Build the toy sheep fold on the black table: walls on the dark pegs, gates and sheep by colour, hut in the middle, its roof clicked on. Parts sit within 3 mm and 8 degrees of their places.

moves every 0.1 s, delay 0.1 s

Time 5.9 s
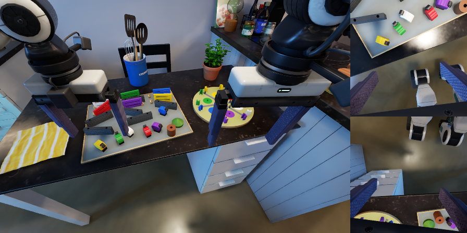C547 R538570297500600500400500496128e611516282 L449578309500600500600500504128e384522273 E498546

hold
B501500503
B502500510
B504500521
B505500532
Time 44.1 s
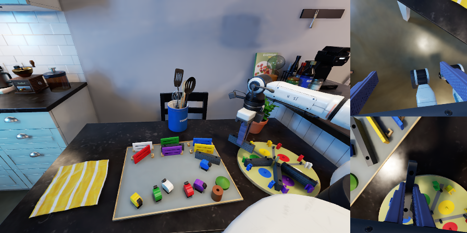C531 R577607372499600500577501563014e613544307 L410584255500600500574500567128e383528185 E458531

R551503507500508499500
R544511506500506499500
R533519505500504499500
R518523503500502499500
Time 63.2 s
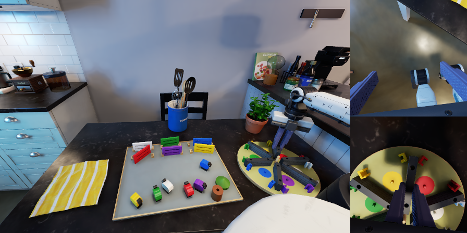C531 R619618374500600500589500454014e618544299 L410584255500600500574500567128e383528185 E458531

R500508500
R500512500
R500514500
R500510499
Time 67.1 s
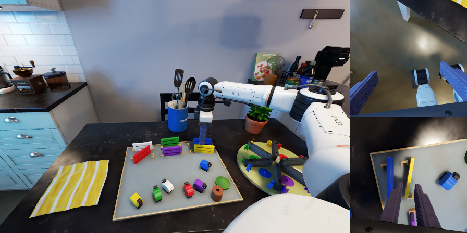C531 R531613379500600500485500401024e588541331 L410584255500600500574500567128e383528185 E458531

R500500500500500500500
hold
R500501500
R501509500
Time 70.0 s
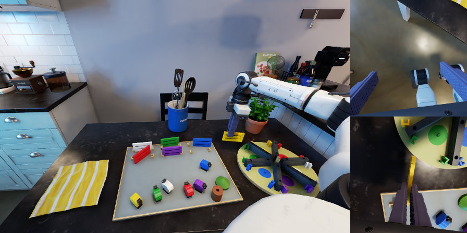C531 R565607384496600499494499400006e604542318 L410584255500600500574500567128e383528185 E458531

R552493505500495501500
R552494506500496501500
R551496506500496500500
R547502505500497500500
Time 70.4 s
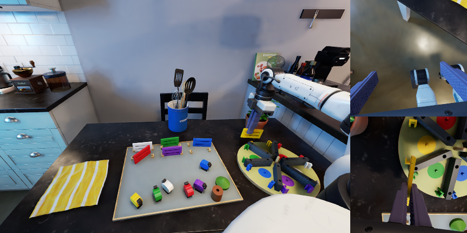C531 R591604387493600499501499400006e608542313 L410584255500600500574500567128e383528185 E458531

R539510505501498500500
R524517504501499501500
R510519501
R502513501
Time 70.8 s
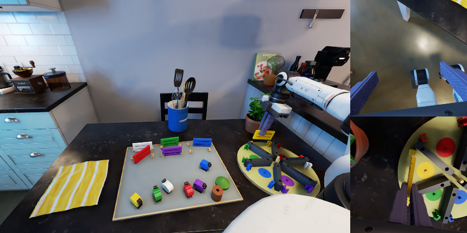C531 R605609388491600499504500400006e608542313 L410584255500600500574500567128e383528185 E458531

R501504500
R500500500
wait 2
R500503500
R501506500
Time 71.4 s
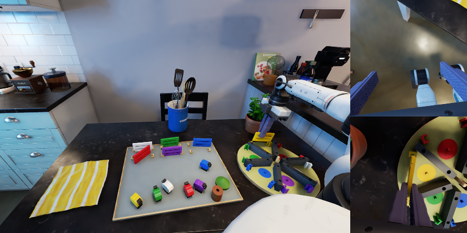C531 R605611388492600500504500400006e609542313 L410584255500600500574500567128e383528185 E458531

R502506500
R503504500
R502504500500500499500
R500506500500500498500
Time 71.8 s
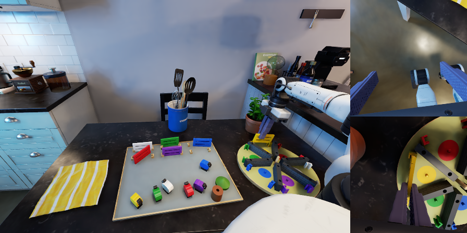C531 R606613388492600500504500400006e608542313 L410584255500600500574500567128e383528185 E458531

R499511500500500495500
R498514500500500493500
R499514500500500495500
R499512500500500498500
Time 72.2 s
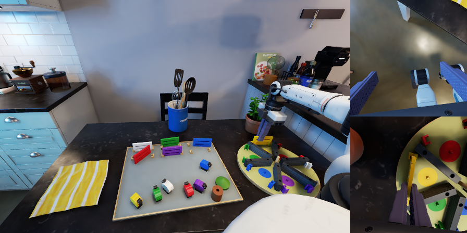C531 R605618388498600500504500400006e608542314 L410584255500600500574500567128e383528185 E458531

R500507500
hold
R500503500500500500500
hold
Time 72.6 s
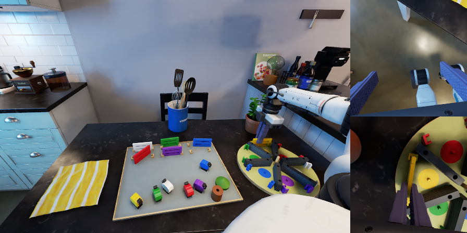C531 R605620389500600500504500400006e608542314 L410584255500600500574500567128e383528185 E458531

R500502500500500500510
hold
R500501500
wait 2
R499499500
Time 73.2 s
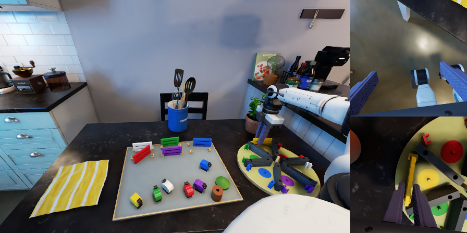C531 R605621388500600500504500400016e608542314 L410584254500600500574500567128e383528185 E458531

hold
hold
hold
hold
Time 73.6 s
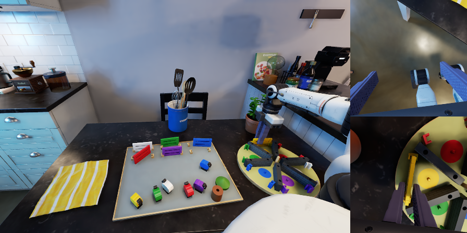C531 R605620388500600500504500400016e608542314 L410584255500600500574500567128e383528185 E458531

hold
hold
R500487500
R498475500500500500507
R487473497
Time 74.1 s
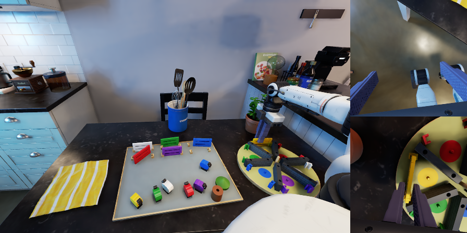C531 R605618388500600500504500400016e608542313 L410584254500600500574500567128e383528185 E458531

R474478494
R461486492500499500500
R453492491500498500500
R449497492499498500500
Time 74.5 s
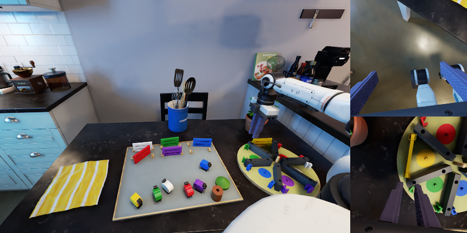C531 R592608386500600501505501400023e610542312 L410584255500600500574500567128e383528185 E458531

R447499493499498500500
R446500495500497501500
R447500496500497501500
R447500497499497500500
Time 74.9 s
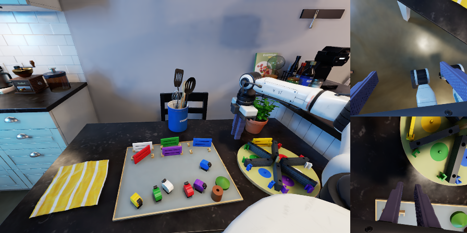C531 R569608383500600501509501400023e606542316 L410584255500600500574500567128e383528185 E458531

R446500499499497500500
R446500501500497501500
R447500503500497501500
R448500504500497500500e468498522 Le500500500
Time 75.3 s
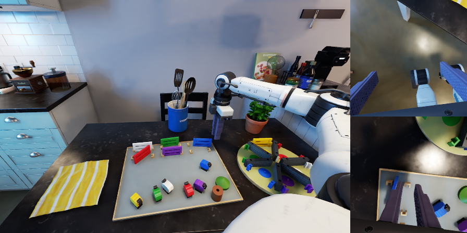C531 R545608382500600500513500401023e596542325 L410584255500600500574500567128e383528185 E458531

R447500505500497500500
R447498507501497501500
R447500508500497501500
R448500510500498500500
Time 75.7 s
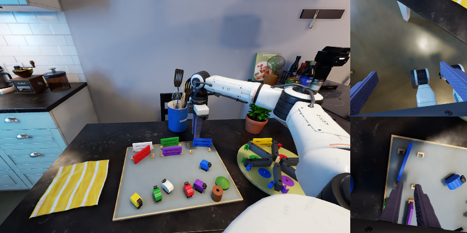C531 R522607385500600500518500402023e581542335 L410584255500600500574500567128e383528185 E458531

R448501511500498500500
R452505511
R458510510501499501500
R470515508
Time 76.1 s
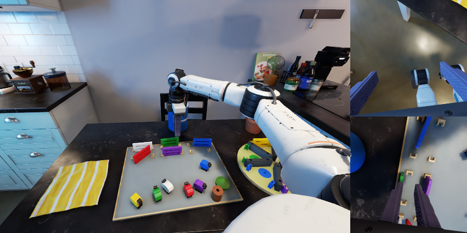C531 R500609389500600499520499402023e559543341 L410584255500600500574500567128e383528185 E458531

R483517505501499500500
R493511503
hold
hold
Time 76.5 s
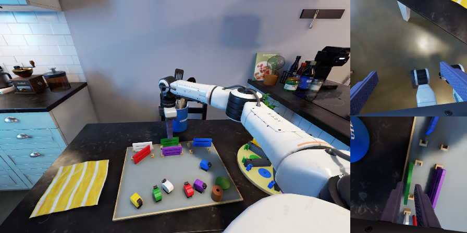C531 R493614391500600500521500402023e549545341 L410584255500600500574500567128e383528185 E458531

hold
R500500500
R500501500
R500509500
R500518501
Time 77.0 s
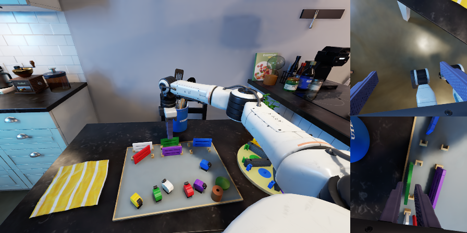C531 R493615391500600500521500402023e549545341 L410584255500600500574500567128e383528185 E458531

R500519501
R500515500
R500508500
hold
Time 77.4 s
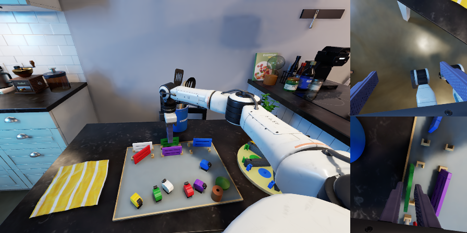C531 R493621391500600500521500402023e549548341 L410584255500600500574500567128e383528185 E458531

hold
R500500500500501500477
hold
hold
